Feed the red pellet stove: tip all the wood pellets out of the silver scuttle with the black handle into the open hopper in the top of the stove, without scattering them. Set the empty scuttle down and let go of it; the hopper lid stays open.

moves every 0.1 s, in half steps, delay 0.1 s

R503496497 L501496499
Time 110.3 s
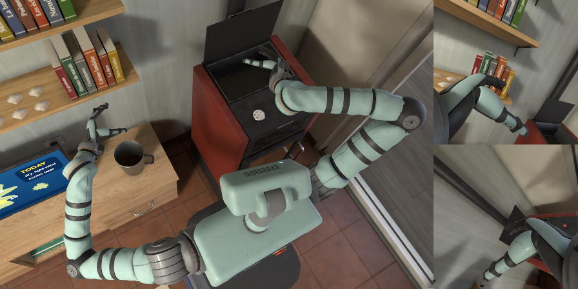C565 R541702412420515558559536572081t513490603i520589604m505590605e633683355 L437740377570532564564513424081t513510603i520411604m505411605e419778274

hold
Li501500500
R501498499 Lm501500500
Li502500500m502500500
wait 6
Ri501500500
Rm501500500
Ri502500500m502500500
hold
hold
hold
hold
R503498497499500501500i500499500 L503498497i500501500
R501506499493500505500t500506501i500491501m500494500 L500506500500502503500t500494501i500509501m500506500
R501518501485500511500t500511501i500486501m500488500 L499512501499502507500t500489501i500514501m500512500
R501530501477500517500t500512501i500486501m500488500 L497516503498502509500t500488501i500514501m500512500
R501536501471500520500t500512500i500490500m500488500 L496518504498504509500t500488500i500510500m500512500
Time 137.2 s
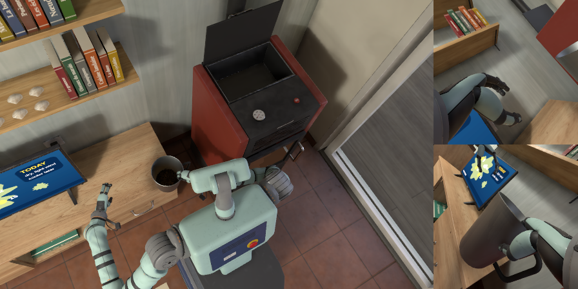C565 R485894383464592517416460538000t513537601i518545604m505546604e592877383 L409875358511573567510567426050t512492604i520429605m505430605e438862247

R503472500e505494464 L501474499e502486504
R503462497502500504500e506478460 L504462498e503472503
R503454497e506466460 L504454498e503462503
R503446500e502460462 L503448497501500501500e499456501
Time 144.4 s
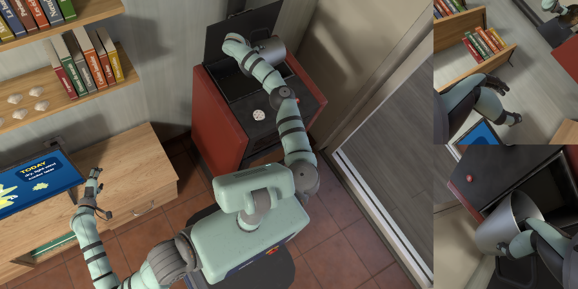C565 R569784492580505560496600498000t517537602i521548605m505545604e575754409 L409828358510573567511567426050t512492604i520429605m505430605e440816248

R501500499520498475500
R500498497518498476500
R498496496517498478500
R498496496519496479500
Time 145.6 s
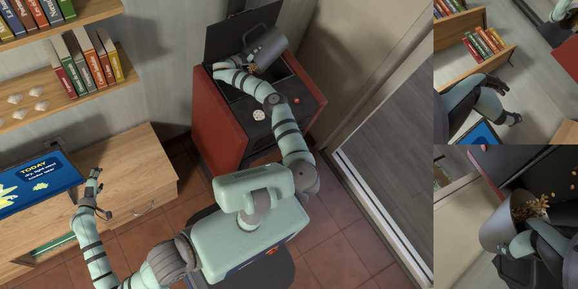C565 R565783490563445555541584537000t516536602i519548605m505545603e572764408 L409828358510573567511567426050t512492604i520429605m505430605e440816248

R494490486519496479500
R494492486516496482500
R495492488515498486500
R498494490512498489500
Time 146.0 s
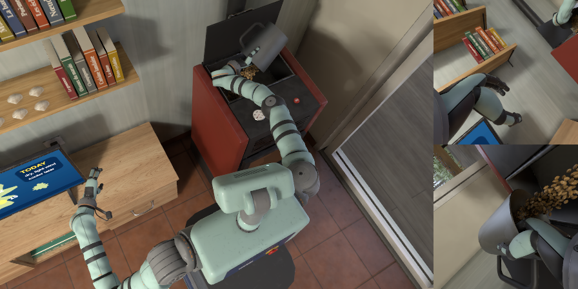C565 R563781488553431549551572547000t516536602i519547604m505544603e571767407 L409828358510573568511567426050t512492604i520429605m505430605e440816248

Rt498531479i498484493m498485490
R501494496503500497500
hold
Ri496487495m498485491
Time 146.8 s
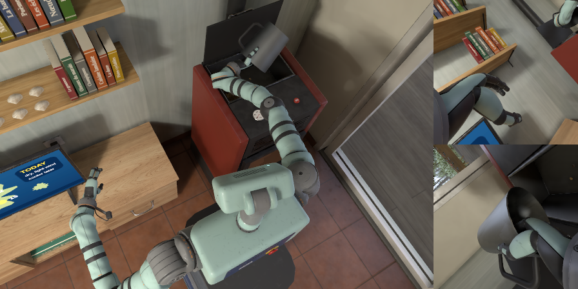C565 R562781487550427547553568550000t514536602i519547605m505545603e570768407 L409828358510573568511567426050t512492604i520429605m505430605e440816248

R504494496
R505494494
Ri495489495
Ri495491496
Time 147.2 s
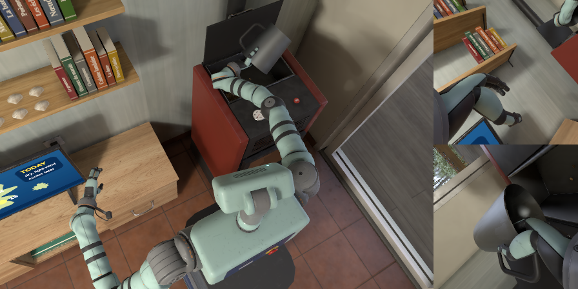C565 R563781487550427547553568550000t513535602i523545604m506546603e570768407 L409828358510573568511567426050t512492604i520429605m505430605e440816248

hold
Ri497488495
R504496498497500503500
R506498500491500510500
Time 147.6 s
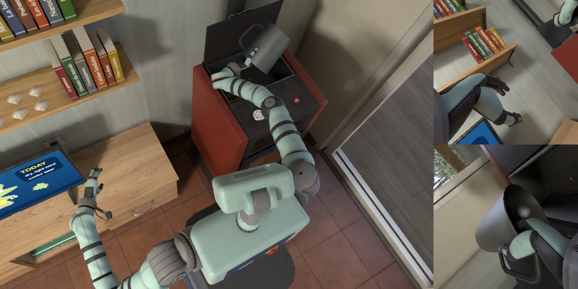C565 R563781487550428547553569550000t512535602i521546605m506546603e571768407 L409828358510573568511567426050t512492604i520429605m505430605e440816248

R509498502485498516500
R510500504480498520500
R511500502475498526500t503532478
R510498501469496532500
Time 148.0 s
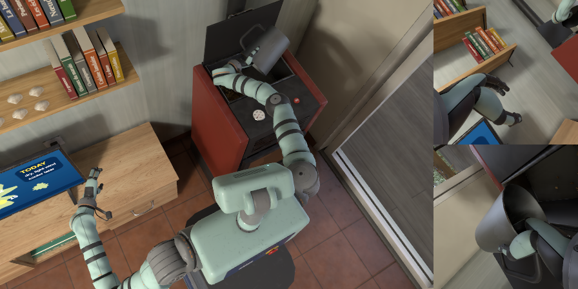C565 R564783489559443557541582540000t512536602i521546605m506546603e574765408 L409828358510573568511567426050t512492604i520429605m505430605e440816248

R508494497467496535500
R505490491465498533500
R502488486464498535500
R497484479464498535500e527466500
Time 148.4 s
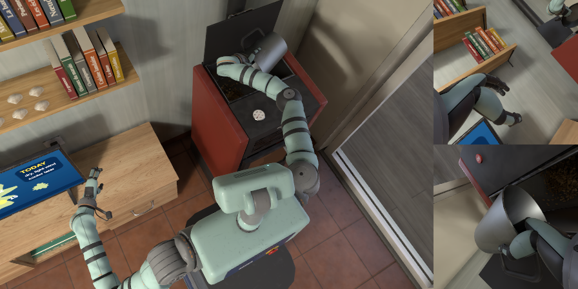C565 R565784488568477569516597516000t513536602i521546605m506546603e582758410 L409828358510573568511567426050t512492604i520429605m505430605e440816248

R492478469464498535500e524464500
R486474458464500535500t504531478i496487494e520470499
R479468449465502533500e513470498
R470466441466502532500e504468498
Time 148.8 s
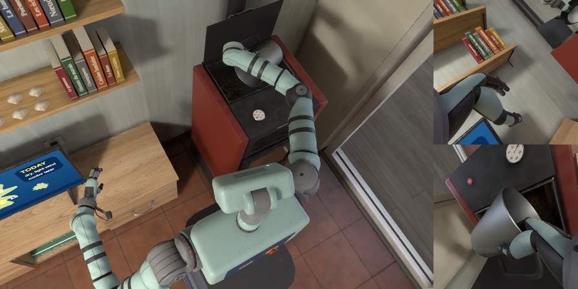C565 R562781481568516571489599488000t513537602i521547605m506546603e589750410 L409827358510573568511567426050t512492604i520429605m505430605e440816248

R462466434469506532500e500470497
R457466427471508530500t504530479i496485493e494464498
R450468424470510527500e491468495
R446468422475512526500e483468495 Le499500501
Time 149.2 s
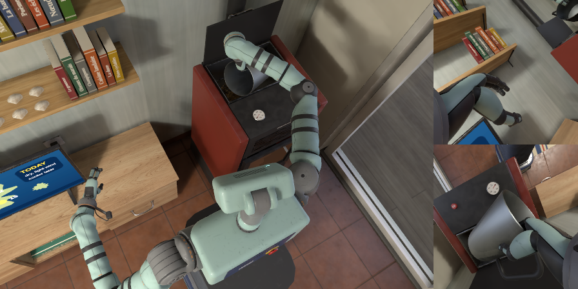C565 R553775466562548562466588466000t513538601i518547605m505546603e591743409 L409827358510573568511567426050t512492604i520429605m505430605e440816248

R441474421479516524500i500483492
R439478422479516524500i501481491
R437484423479516524500
R437490423480518522500t503528480i499482491
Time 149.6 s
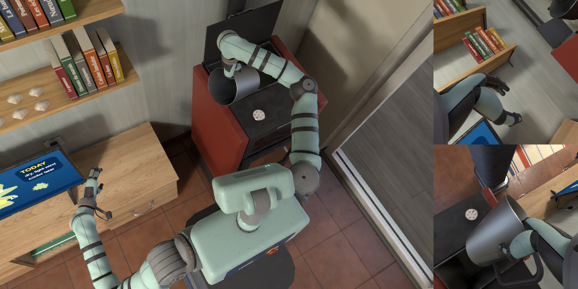C565 R539772448557568546447573457000t513538601i517548605m505546604e589736407 L409828358510573568511567426050t512492604i520429605m505430605e440816248

R435496426483520522500
R433502427483522525500i498483492
R433510430485522526500i497484493
R436518433485522526500
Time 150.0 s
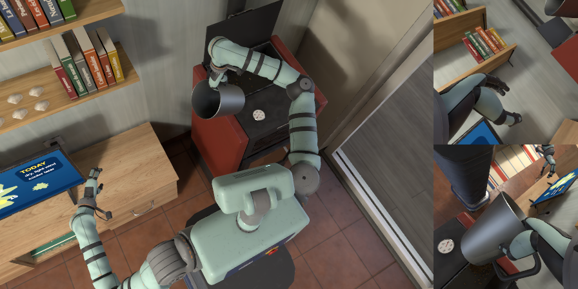C565 R524772432549583528429556458000t513538601i521546605m506547604e586734407 L409828358510573568511567426050t512492604i520429605m505430605e440816248

R437528436486522528500t504529480i495487494m498482488
R438536437486522531500i493489495
R443544441486522531500
R446552444489522530500
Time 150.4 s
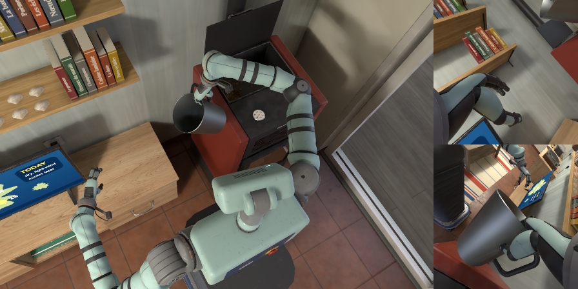C565 R509780418533593513413536466000t511538601i522546605m505547604e585740408 L409828358510573568511567426050t512492604i520429605m505430605e440816248

R450558448491520532500t507529480i496486493
R452564449489520533500
R457572452491520532500
R463576454493518532500
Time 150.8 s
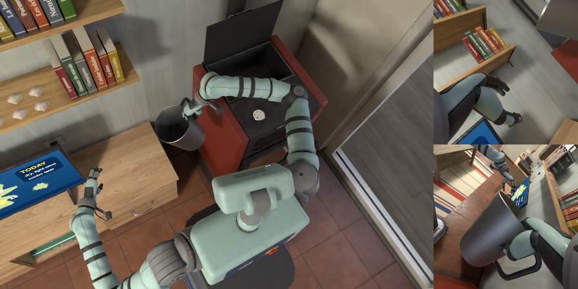C565 R497794406513599503403513479000t511538601i520546605m505547604e586752410 L409828358510573568511567426050t512492604i520429605m505430605e440816248

R468580455495518533500
R470584455496520531500
R475586456498522533500
R479586455499522531500
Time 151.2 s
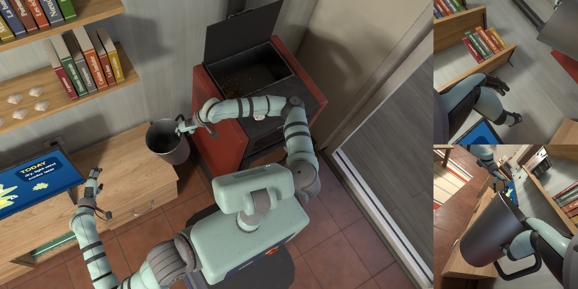C565 R489813397491600500401491493000t511538601i520546605m505547604e588769408 L409828358510573568511567426050t512492604i520429605m505430605e440816248

R483586453500524530500e514630451
R486586456502528528500
R489578458502530525500
R493566462503528521500
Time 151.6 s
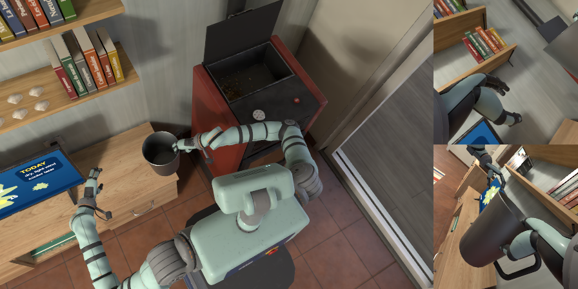C565 R484832388471596504405471512000t511538601i520546605m505547604e591795399 L409828358510573567511567426050t512492604i520429605m505430605e440816248

R497550470504526517500t508529480i497485493m499481488
R499538477505522512500
R499522483503516508500
R501506490
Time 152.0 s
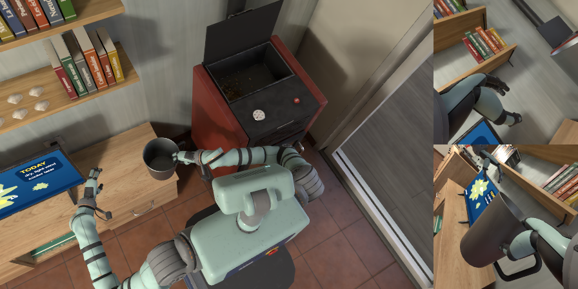C565 R483843383463592512412461527000t512538601i519546605m505546604e593815381 L409828358510573568511567426050t512492604i520429605m505430605e440816248

hold
R503496500500500503500
R503496500
R503496497500500503500
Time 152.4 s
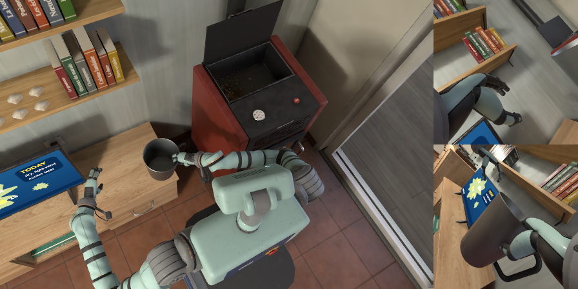C565 R482843382463592513413460529000t512538601i519546605m505546604e593818378 L409828358510573568511567426050t512492604i520429605m505430605e440816248

R503498497 L503500497
R501508499e501520490 L503508500e499510501
R503520500e500540484 L503520500499500499500e496522502
R503530500e499552486 L503530500e494534500
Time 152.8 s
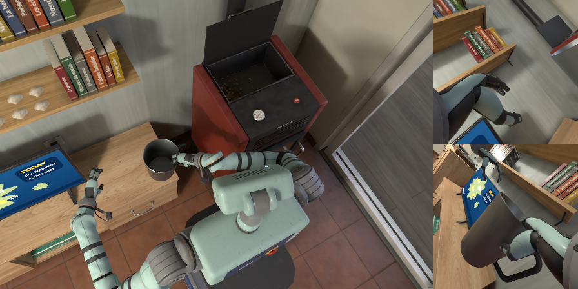C565 R482846382462592512413460529000t512538601i519546605m505546604e593820377 L409830358510573567511567426050t512492604i520429605m505430605e440817249

R501536499e499558486 L503538500e497540500
R503544497499500501500e499560483 L501546499e500546503
R504544498t509529480e500558484 L501546499e502546504
R503538500e499556489 L503540500e500542503
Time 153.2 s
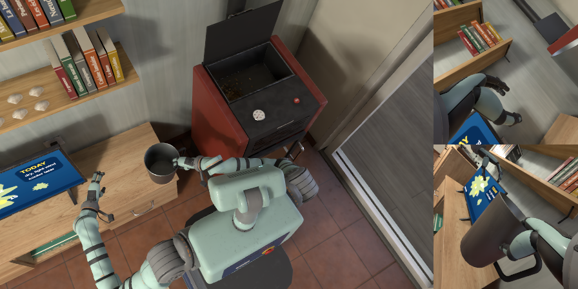C565 R482856382463592511413461529000t512538601i519546605m505546604e593832374 L409840358511574567511566426050t512492604i520429605m505430605e440825249

R501538499e498554490 L504540498e499542501
R503536497e498552493 L503536497e497540500
R504534498e500552494 L501536499e496540502
R503536500e498552493 L503538500e497540503
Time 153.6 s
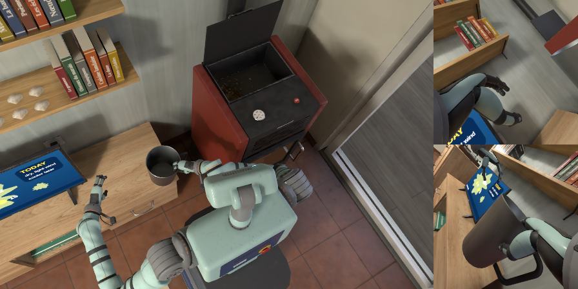C565 R482866382463592512413461529000t513537601i519547605m505545604e592844372 L409850358511574567511566426050t512492604i520429605m505430605e440835248

R503534500e497552495 L503536500e496540502
R501534499e497554495 L503536500e496540502
R501536499e495554493 L503538500e497542503
R503536500e498554493 L503538497499502499500e499542501
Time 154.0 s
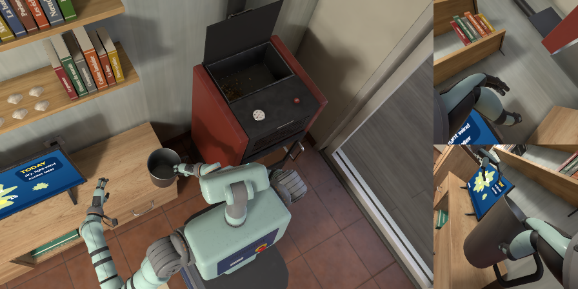C565 R482875382463592511413461529000t514537601i519547605m505545603e592856370 L409859358511574567511566426050t512492604i520429605m505430605e440844248

R504536498e497554495 L503536497e499542501
R503534497e497554495 L503534500e497542500
R501534499e495556493 L503534500501500501500e497540500
R503534500e494556492 L501534499e497540500
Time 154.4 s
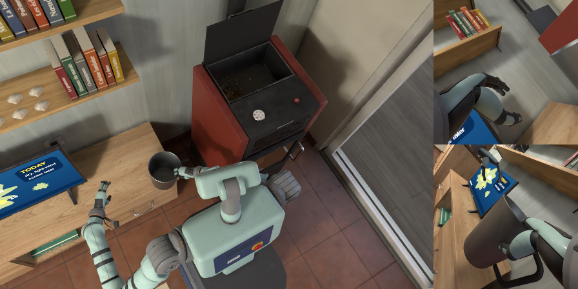C565 R482884382462592511413461529000t514537601i519547605m505545603e591868369 L409868358511574566511565425050t512492604i520429605m505430605e439853248

R503534500e494556492 L503534500e497542500
R501530499e492556491 L503534500e497542500
R503528500i497483491m499484489e491556489 L503530500e497540500
R503520500e490556491 L503522500501500501500e493536499
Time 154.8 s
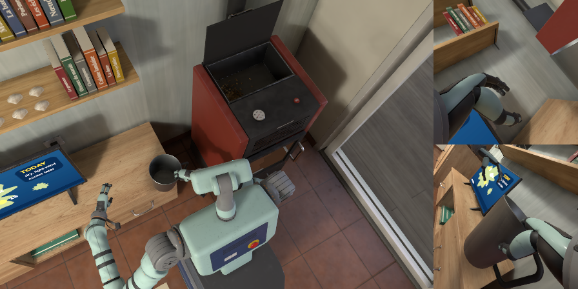C565 R482893382463592511413461529000t514537601i519547605m505545603e590881367 L409877358511574566511566425050t512492604i520429605m505430605e439862248

R501510499503500503500e490544491 L503510500e494526498
Re494524489
L503494497
R504496498
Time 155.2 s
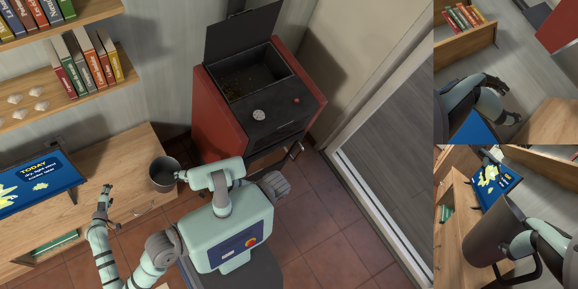C565 R482895382462592512413460529000t514537601i521546605m505545603e588891365 L409879358511574567510566426050t512492604i520429605m505430605e437867247

hold
hold
R496508507499502501500 L501500501
R491516513500506500500
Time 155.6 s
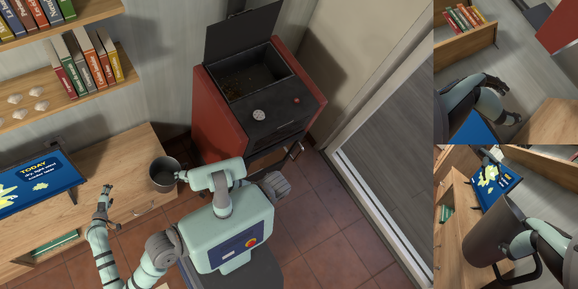C565 R482895382462592512413460529000t514537601i521546605m505545603e588890364 L409879358511574567510566426050t512492604i520429605m505430605e438867247

R487522518500508500500
R484528521500510500500
R480534525499512499500
R478540531500514497500
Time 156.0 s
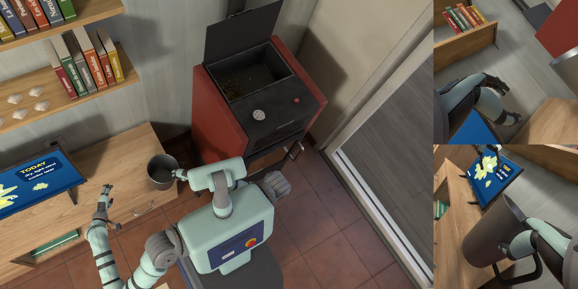C565 R478902387464592514415462535000t514537601i521546605m505545603e585891363 L409879358511574567510566426050t512492604i520429605m505430605e437867247

R477544535500514497500e476496518
R477546538499512499500e478492534
R481546537500508500500
R484544534500506500500
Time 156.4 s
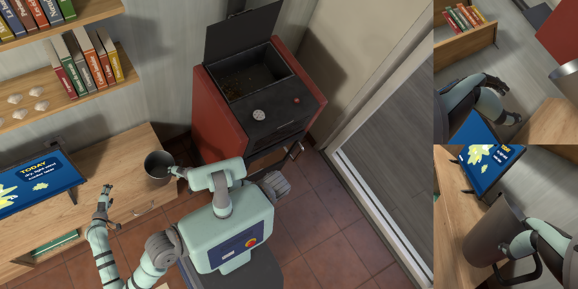C565 R473913395469594516417465544000t514537601i521546605m505545603e579890366 L409879358511574567510566426050t512492604i520429605m505430605e438867247

R487538526499504499500e482494527
R491534522e488490538
R497530516500500500500e492492527
R499522510
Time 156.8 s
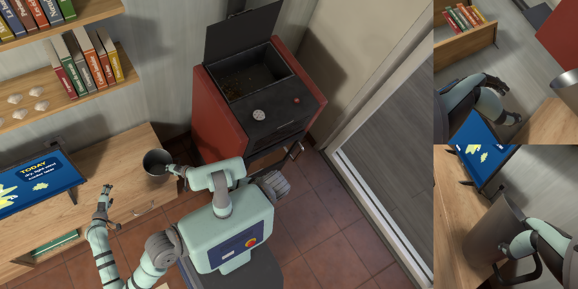C565 R470923401471594516418467546000t514537601i521546605m505545603e576889372 L409879358511574567510566426050t512492604i520429605m505430605e438867247

R499516504
R501510501
R503504500
R503502500500500500500
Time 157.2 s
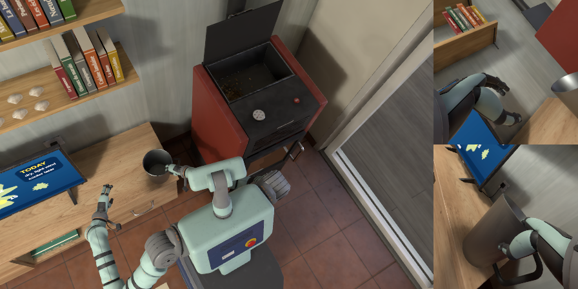C565 R469926402471594516418467546000t514537601i521546605m505545603e575888373 L409879358511574567510566426050t512492604i520429605m505430605e438867247

hold
hold
R503496500
hold
R501496499500500503500
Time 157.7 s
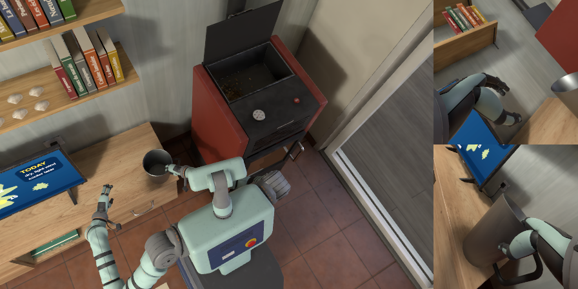C565 R470926402471594515417467546000t514537601i521547605m505545603e575888373 L409879358511574567510566426050t512492604i520429605m505430605e438867247

hold
R503494500
hold
hold
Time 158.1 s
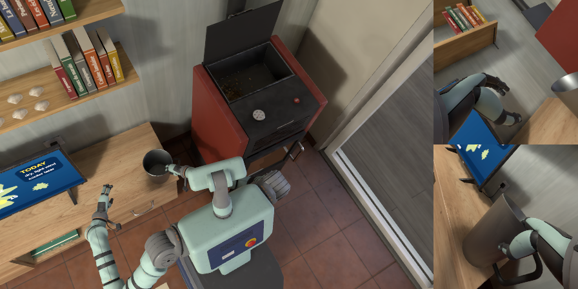C565 R470926402470594515418467546000t514537601i521546605m505545603e575889373 L409879358511574567510566426050t512492604i520429605m505430605e438867247

hold
R501498499500500500500t505523487i496488494m499488493
Rt501507497i499496499m500496498
Rt500499500i500501500m500501500
Rt501499500i501501500
Rt501499500i500502500m500502500
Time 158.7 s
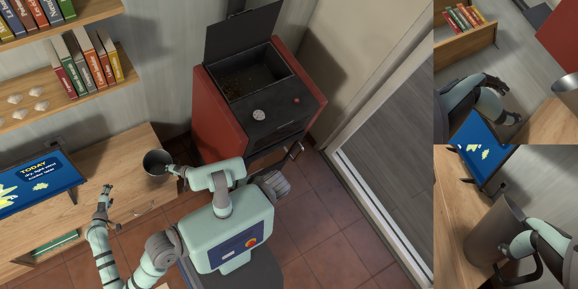C565 R469926402471594515417467546000t513536602i521548605m505546604e575888373 L409879358511574567510566426050t512492604i520429605m505430605e438867247

Rt501498500i500502500m500502500
Rt501497500i501505500m500504500
Rt501497499m500503499
Ri501504500
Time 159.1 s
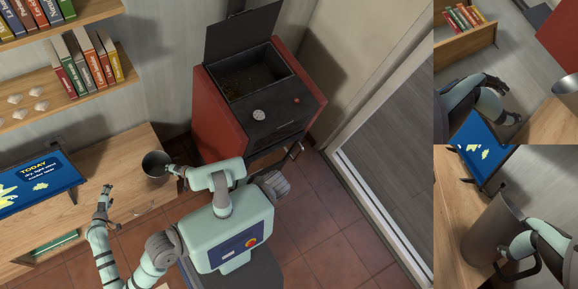C565 R470926402471594515417467546004t514533602i521550605m505549604e575889373 L409879358511574567510566426050t512492604i520429605m505430605e438867247

Rt500499500
R503494500t499494502i499506500m500504501
R503488500500502497500t499487503i500512499m500510502
R503480500501502496500t499481503i498516500m500516502
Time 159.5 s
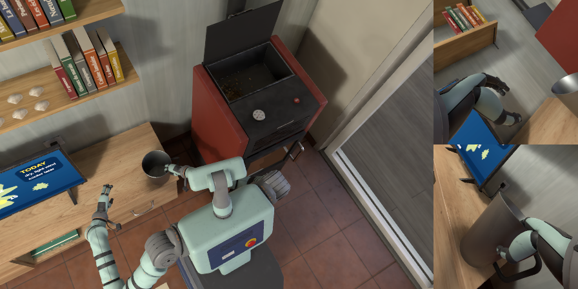C565 R470926402471594515417467546010t514530602i522555605m505552603e575889373 L409879358511574567510566426050t512492604i520429605m505430605e438867247

R504464498501504496500t499482501i499513500m500516501
R504448498503506497500
R505436497506508500500t499493500e494500498
R510428495509512502500e500500503
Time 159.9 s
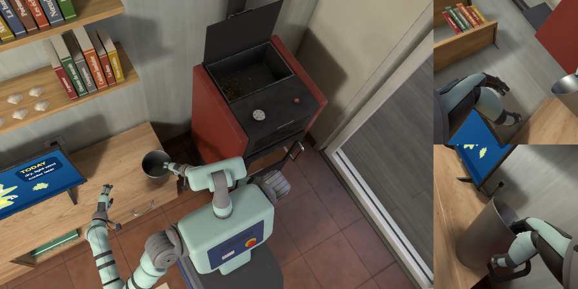C565 R470919402474595517418469548045t513512604i520570605m505569605e574889372 L409879358511574567510566426050t512492604i520429605m505430605e438867247

R519428490515516508500e508504485
R530430487519518512500e520508475
R543438485519518514500e532510467
R547454483521518516500e539510459
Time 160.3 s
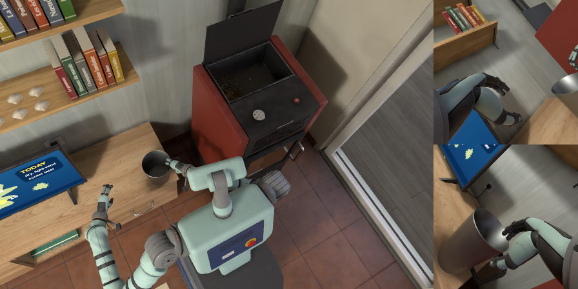C565 R474903401472591530425460553050t512508605i520571605m505570605e576890369 L409879358511574567510566426050t512492604i520429605m505430605e438867247

R546464484519516514500
R542474486518512510500
R533482489516510509500
R524488492512508508500
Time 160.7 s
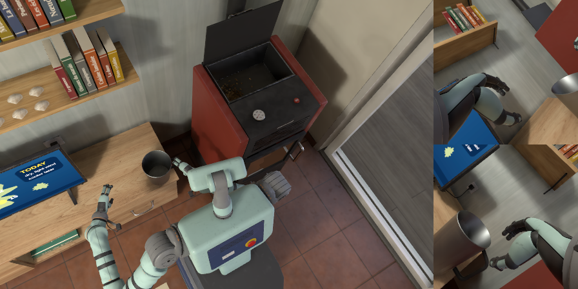C565 R484895398467583545437445555050t512508605i520571605m505570605e585891361 L409879358511574567510566426050t512492604i520429605m505430605e438867247

R512492495
R504496498
hold
hold
hold
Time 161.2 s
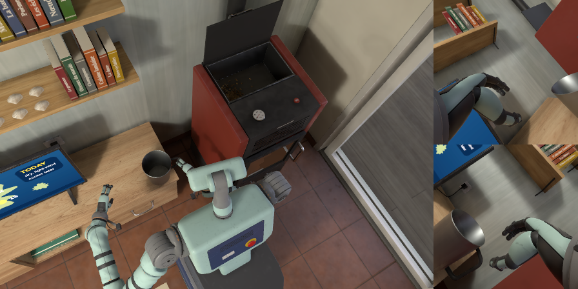C565 R487893397466579551440440554050t512508605i520571605m505570605e588891358 L409879358511574567510566426050t512492604i520429605m505430605e437867247

hold
R501498501
hold
R501498501
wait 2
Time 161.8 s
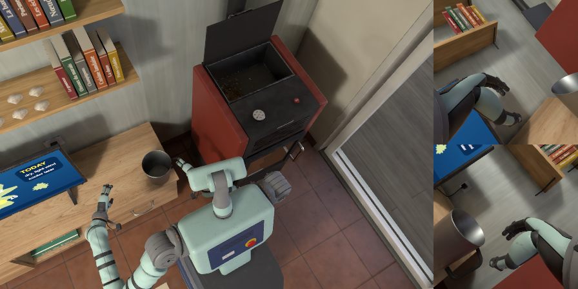C565 R487894397466579551440440554050t512508605i520571605m505570605e588891358 L409879358511574567510566426050t512492604i520429605m505430605e438867247

hold
hold
hold
hold
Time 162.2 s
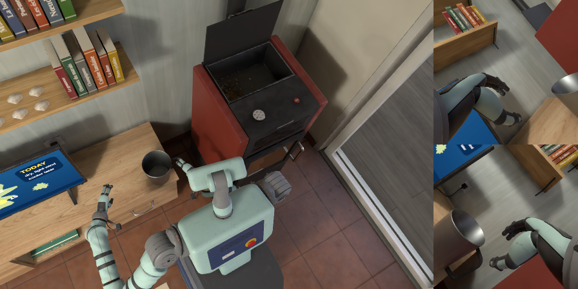C565 R487894397466579551440440554050t512508605i520571605m505570605e588891358 L409879358511574567510566426050t512492604i520429605m505430605e438867247

hold
